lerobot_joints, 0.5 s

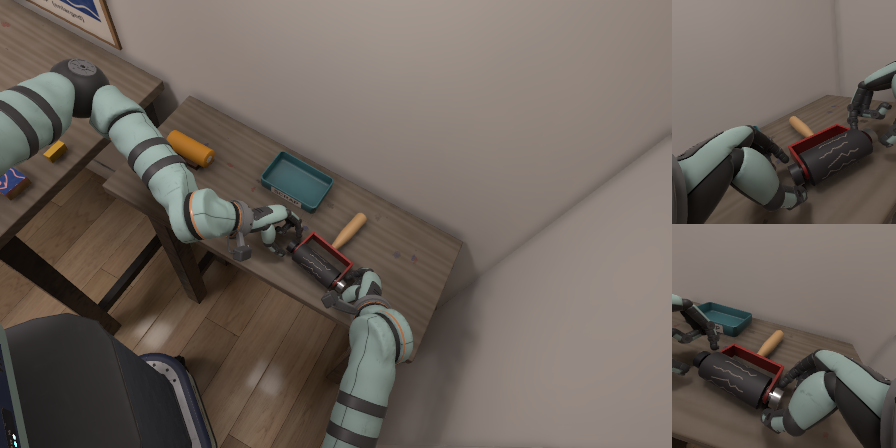R joints 61 26 -39 78 84 -72 51, 579 14 849, -29 43 -86, 90 42 -9, 20, tips 13 16 104, 13 63 105, 5 36 61. L joints 57 58 -65 123 39 -84 145, 524 131 850, 30 -43 -85, -90 -42 -11, 22, tips 12 -15 104, 13 -63 105, 5 -37 61. Torso joints 202. Base. Camera 348 -158 1616, 32 34 -89, 89 -44 15
{"right_j1.pos": 61.3, "right_j2.pos": 26.2, "right_j3.pos": -39.4, "right_j4.pos": 78.0, "right_j5.pos": 83.6, "right_j6.pos": -72.2, "right_j7.pos": 51.2, "right_grip.pos": 25, "right_thumb_x.pos": 13.2, "right_thumb_y.pos": 16.4, "right_thumb_z.pos": 103.8, "right_index_x.pos": 12.8, "right_index_y.pos": 62.6, "right_index_z.pos": 105.2, "right_middle_x.pos": 5.1, "right_middle_y.pos": 36.2, "right_middle_z.pos": 60.8, "left_j1.pos": 57.5, "left_j2.pos": 58.1, "left_j3.pos": -64.7, "left_j4.pos": 122.9, "left_j5.pos": 38.7, "left_j6.pos": -83.8, "left_j7.pos": 144.7, "left_grip.pos": 27, "left_thumb_x.pos": 12.3, "left_thumb_y.pos": -15.4, "left_thumb_z.pos": 104.5, "left_index_x.pos": 13.2, "left_index_y.pos": -62.6, "left_index_z.pos": 105.1, "left_middle_x.pos": 5.4, "left_middle_y.pos": -37.0, "left_middle_z.pos": 61.1, "t1.pos": 202.4, "forward.pos": 0.0, "left.pos": 0.0, "turn_left.pos": 0.0}

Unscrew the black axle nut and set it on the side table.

{"right_j1.pos": 78.1, "right_j2.pos": 16.0, "right_j3.pos": -43.8, "right_j4.pos": 44.8, "right_j5.pos": 106.0, "right_j6.pos": -96.4, "right_j7.pos": 56.3, "right_grip.pos": 10, "right_thumb_x.pos": 13.3, "right_thumb_y.pos": 25.1, "right_thumb_z.pos": 104.7, "right_index_x.pos": 12.9, "right_index_y.pos": 53.8, "right_index_z.pos": 105.3, "right_middle_x.pos": 5.1, "right_middle_y.pos": 36.2, "right_middle_z.pos": 62.4, "left_j1.pos": 49.6, "left_j2.pos": 50.1, "left_j3.pos": -71.7, "left_j4.pos": 121.3, "left_j5.pos": 3.0, "left_j6.pos": -96.2, "left_j7.pos": 149.2, "left_grip.pos": 12, "left_thumb_x.pos": 12.3, "left_thumb_y.pos": -23.7, "left_thumb_z.pos": 104.5, "left_index_x.pos": 12.4, "left_index_y.pos": -54.8, "left_index_z.pos": 105.2, "left_middle_x.pos": 5.4, "left_middle_y.pos": -37.1, "left_middle_z.pos": 61.6, "t1.pos": 202.1, "forward.pos": 0.0, "left.pos": 0.0, "turn_left.pos": 0.0}
